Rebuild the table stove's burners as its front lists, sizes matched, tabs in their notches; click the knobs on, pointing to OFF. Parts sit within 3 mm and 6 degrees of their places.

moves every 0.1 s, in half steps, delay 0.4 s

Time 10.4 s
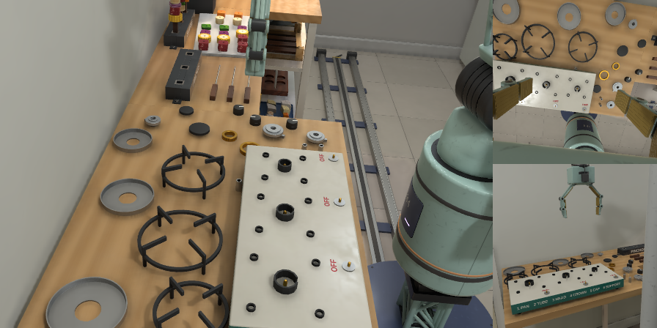C536 R513602479500600500506500600176e618468500

hold
B500497505
B500491517
B500482534
B500474549
B499467561
B497464568
B495463570
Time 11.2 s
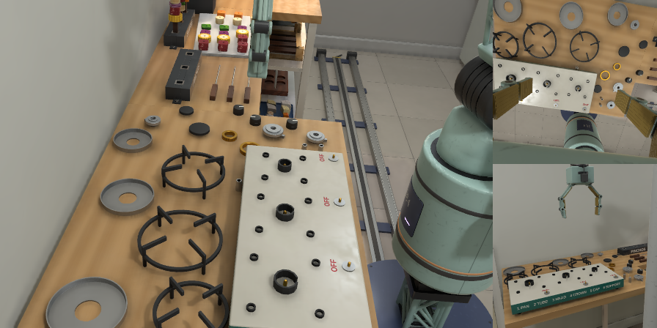C536 R514602476500600500503500600176e618468500

B493465567
B493469559
B493476547
B494484532
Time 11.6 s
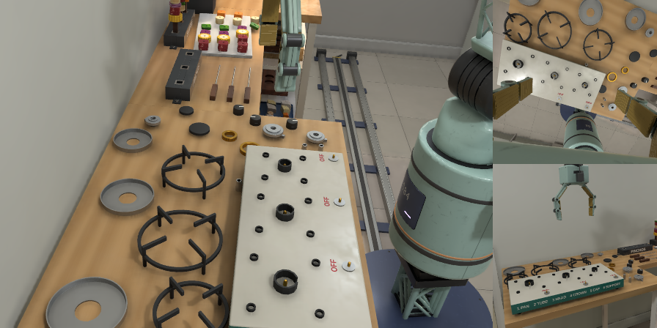C536 R522602465500600501484499599176e620468506

B497493516
hold
hold
hold
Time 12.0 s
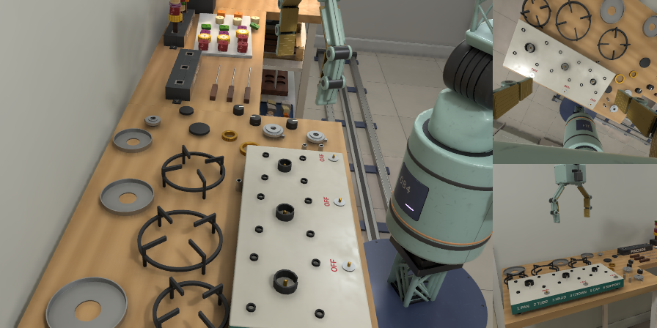C536 R534602456500600501469499595176e624468513

hold
hold
hold
R488500491500500500468
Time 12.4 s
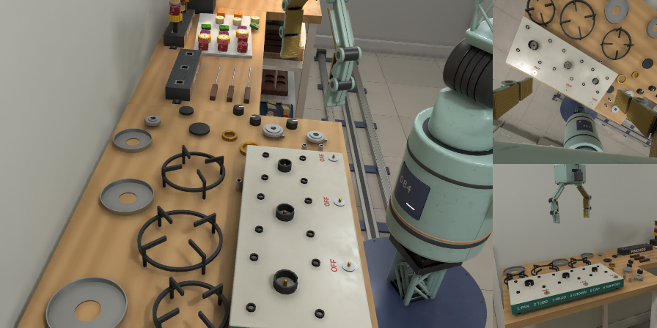C536 R535602455500600500467500594176e625468514

R471500481
R452502466
R438500455
R421500442
R405502433500502502500
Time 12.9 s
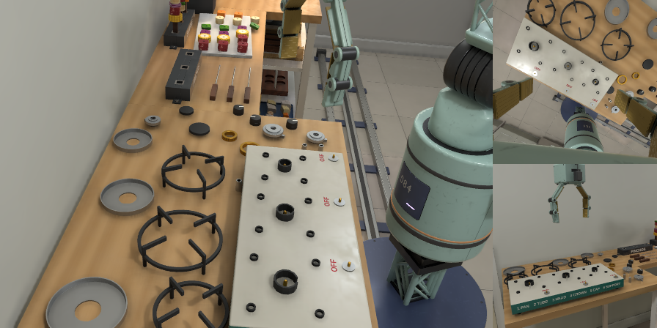C536 R534602454500600500467500594170e624468514

R397502427
R395502425498502502500
R395502425
R395502425
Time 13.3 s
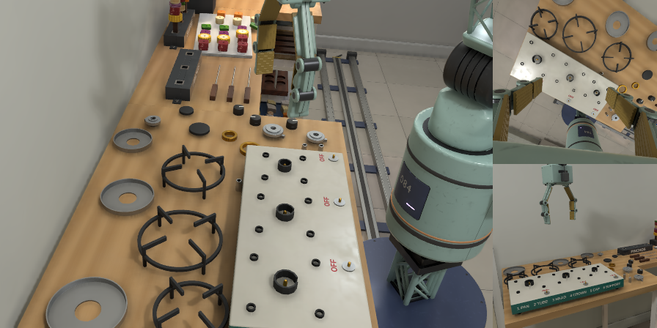C536 R519601444501600501467500595144e612472506

R395502425498502504500
R395502427
R393504427
R395504425
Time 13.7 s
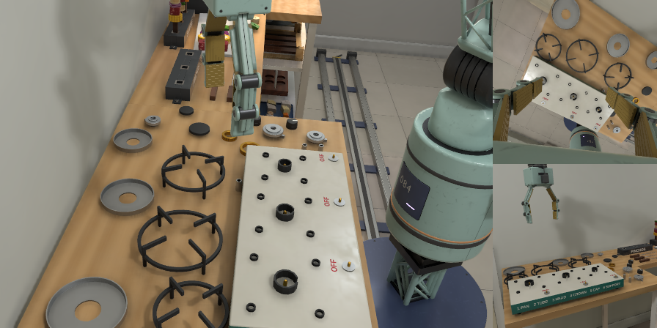C536 R497602428502600501468499595144e592482492

R399520427498502504500
R405538433
R415566442496502506500
R428588449
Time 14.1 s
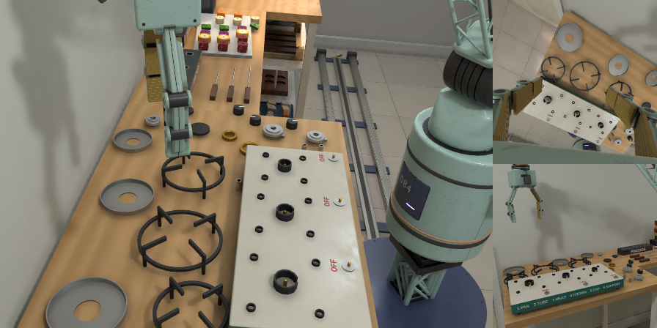C536 R475602412502600501469499595144e573497478

R444606459
R455618468498500504500
R467622478
R475624483
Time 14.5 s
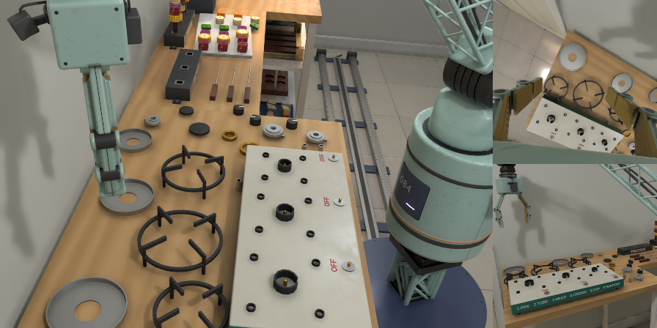C536 R457612399502600501470499596144e554517466

R483624487
R486622491
R492614496
R494600498
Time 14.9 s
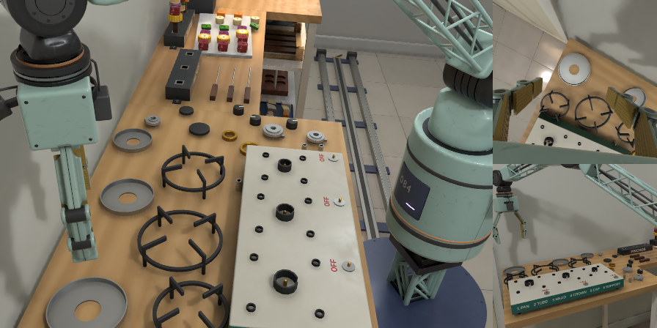C536 R448636393502600501470499596144e544532458

R498580498
R498564500
R500544500
R500528500
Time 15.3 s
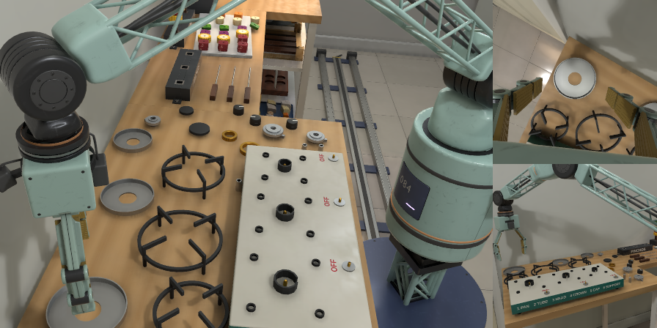C536 R446661391501600501470499596144e538542454

R502514500
hold
hold
hold
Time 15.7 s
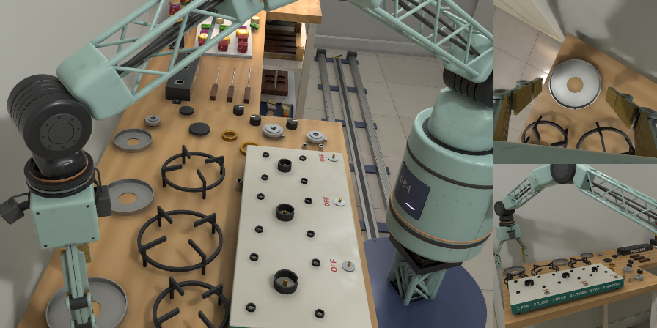C536 R445674391501600500470500596144e536547453

hold
R500512502
R500524502
R500530502
R500528500
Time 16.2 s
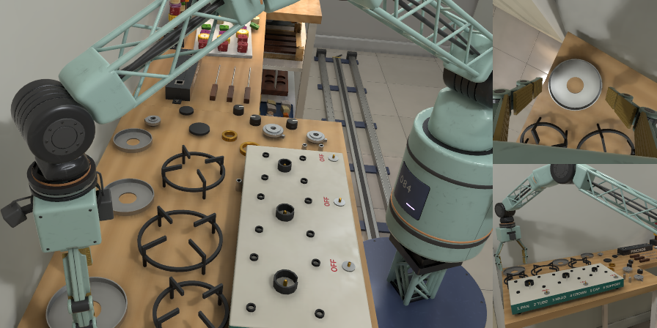C536 R445675391500600500470500596144e536547453

R500520500
R500514500
hold
hold
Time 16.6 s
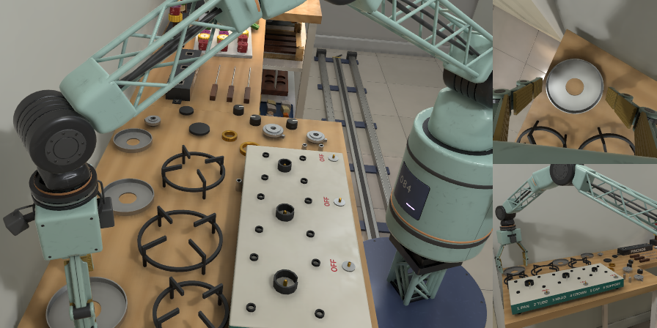C536 R445680391500600500470500596144e535549452

hold
R500500500500500500482
hold
hold
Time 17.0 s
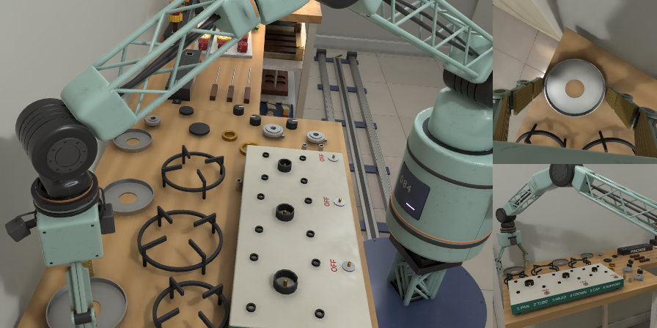C536 R445682391500600500470500596144e534550452

hold
hold
hold
R500500500500500500494
hold
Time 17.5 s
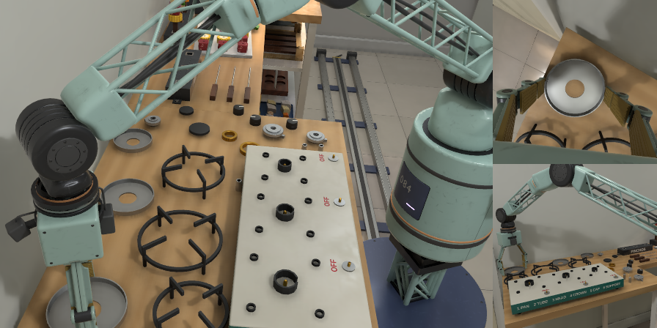C536 R445682391500600500470500596131e534550452

hold
R502484500
R502464500
R510440500
R522428503500502500500
R554420505
R582420508500502498500
R608442509502504498500
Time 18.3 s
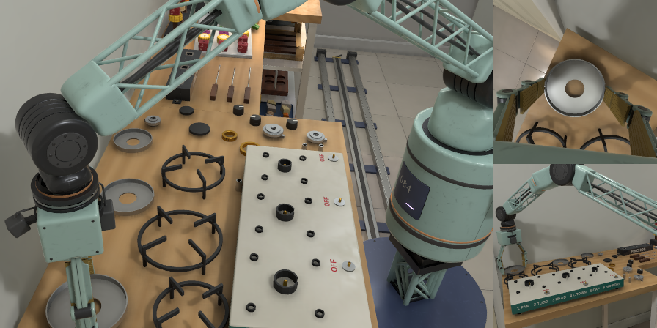C536 R446679391500600500470500596131e535548453

R622464510
R628482510502504496500
R630492512
R630498512502504494500
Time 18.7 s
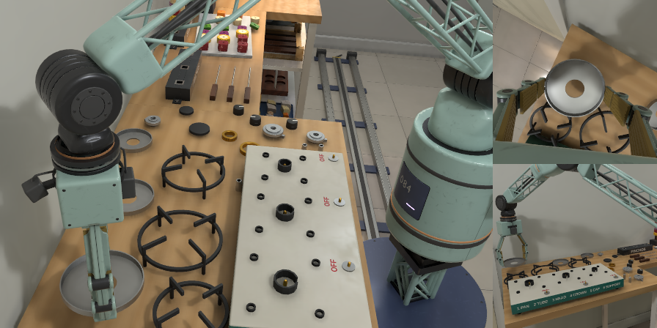C536 R456663392499600499472501596131e545532456

R630500512502504494500
R630500512502504494500
R626504512
R616506510502502496500
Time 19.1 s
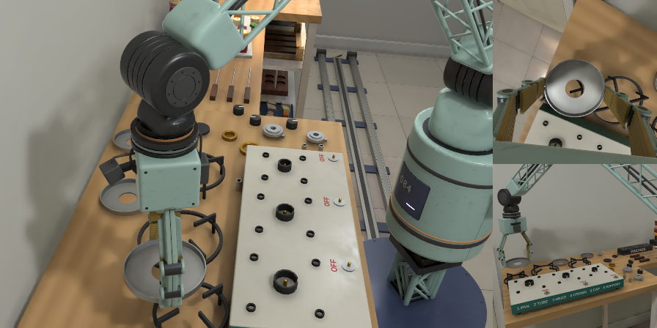C536 R482658394498600499475501597131e563513460

R600508509502502496500
R582510506502502494500
R562514505502502494500
R536518502
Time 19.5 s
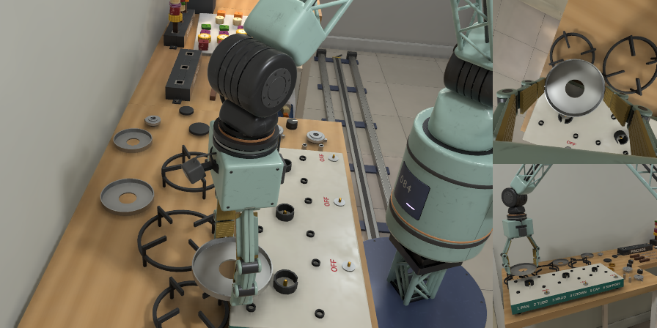C536 R509658397498600499477501597131e578501462

R516518501
R504514500
hold
hold
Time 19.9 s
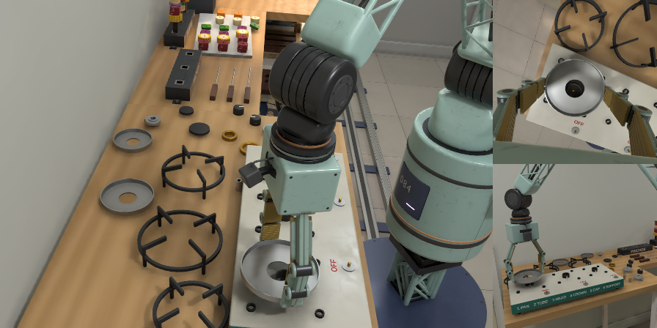C536 R527660398499600500479500598131e588496463

R500500500
R500502500
R498504500
R498508500
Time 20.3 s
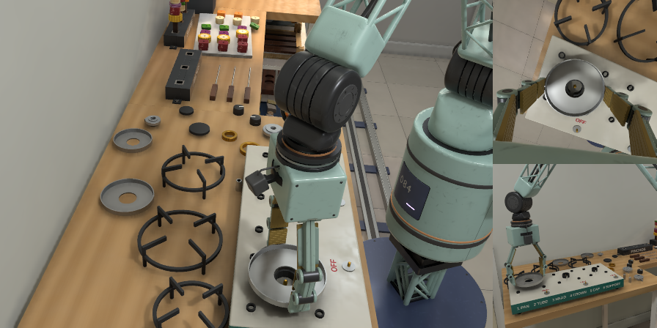C536 R529662399500600500479500598131e587497462

R500510500
R500512500
R500512500
R500512500
R500510500
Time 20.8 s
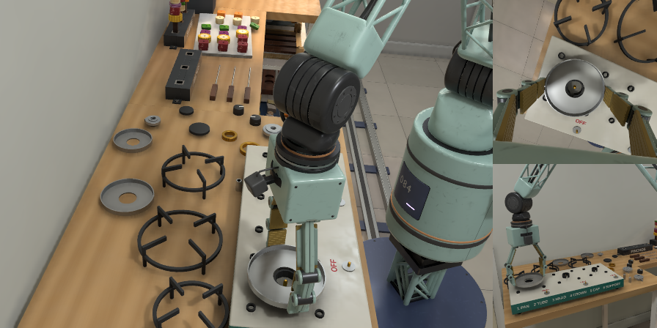C536 R529663398500600500479500598131e587497461

R500510500
R500510500
hold
R500502500
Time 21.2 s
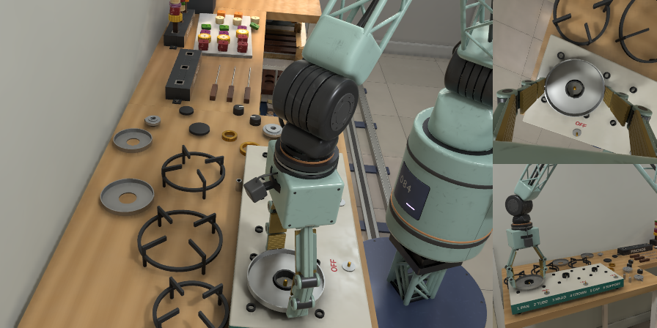C536 R529666399500600500479500598131e586498460

R500500500
hold
hold
hold
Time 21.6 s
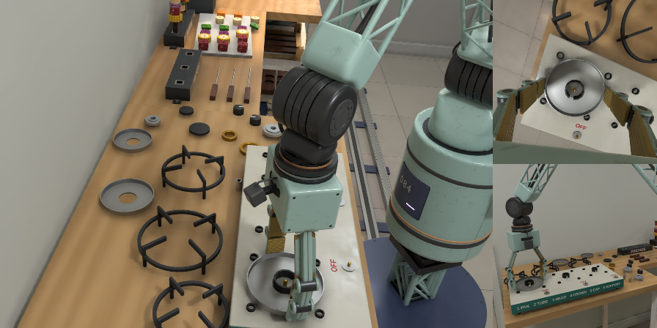C536 R529668399500600500479500598131e585499459

hold
hold
R500500498500500500513
hold
R500500500
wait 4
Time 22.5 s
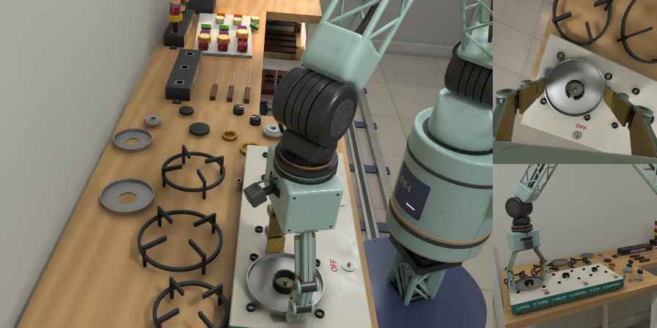C536 R529668398500600500479500598139e585499459

hold
R500482500
R496466504500500500481
R477462519
R454472538
R429480559
R414486572
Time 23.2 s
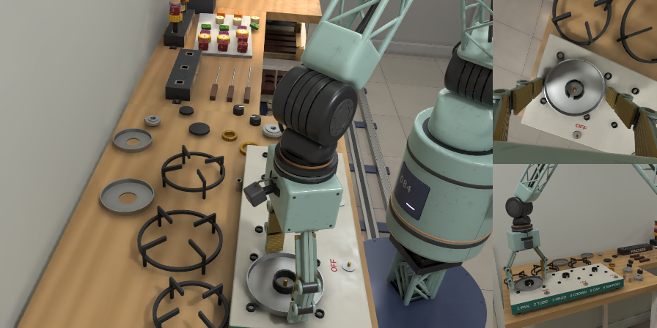C536 R529667398500600500479500598144e586498460

R402494581
R400498585
R396500587
R396500587
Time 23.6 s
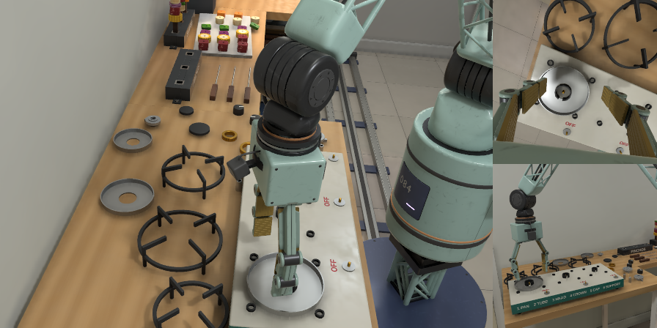C536 R520660406500600500479500598125e583496467

R396502587
R396502587
R396502587
R398502587
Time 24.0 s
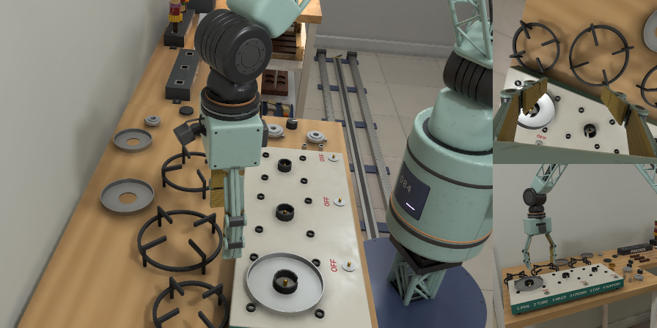C536 R499659423501600499479501598125e572498476

R398508585
R400516583
R408528576
R423538562
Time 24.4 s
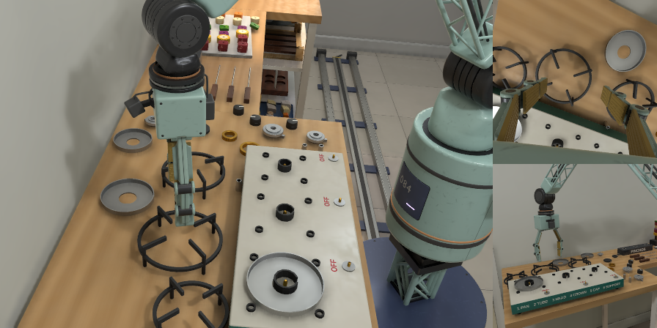C536 R477659442502600499479501598125e560503485

R446548543
R467552528
R483544513
R492530504
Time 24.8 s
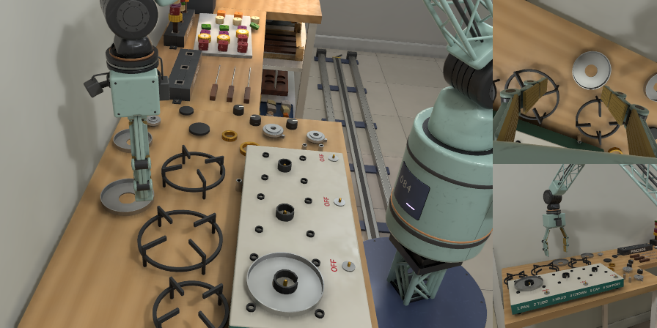C536 R457662459502600499479501598125e546510494

R498514500
hold
hold
hold
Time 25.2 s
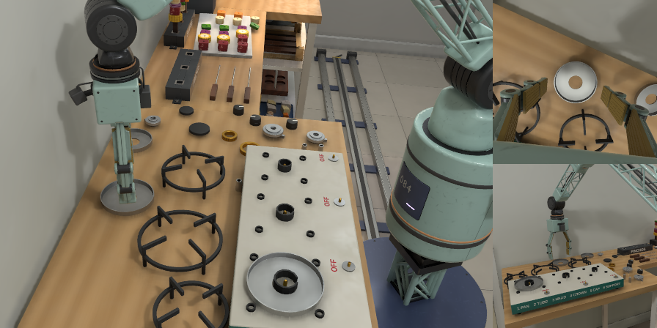C536 R448671467502600499479501598125e538518496

R502514500
R502526500
R500534500
R500530500
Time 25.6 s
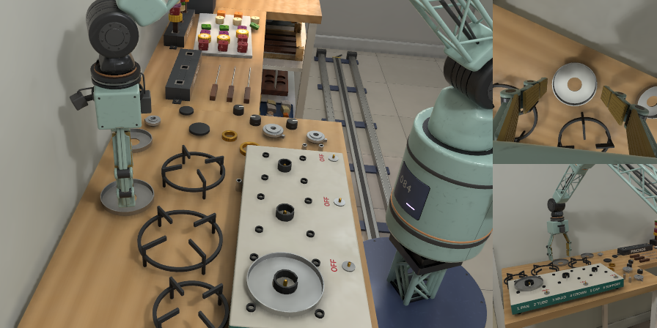C536 R448673467500600500479500598125e538518496

R500522500
R500514500
hold
hold
